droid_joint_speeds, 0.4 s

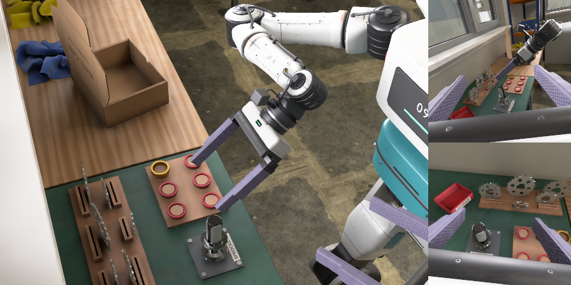R joints 77 44 -74 135 36 -96 -93, 504 -147 182, 78 1 -63, -6 -99 -9, 128. L joints 16 50 14 130 -66 64 -29, 398 145 329, 35 -93 -14, -94 -35 -4, 128. Torso joints 311. Camera 819 542 1099, -29 -62 -73, -91 42 0

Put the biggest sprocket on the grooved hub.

[0.07, 0.00, -0.04, -0.01, 0.06, -0.15, -0.08, 0.00, 0.01, 0.01, 0.00, 0.00, 0.00, 0.00, 0.01, 0.00, -0.003]
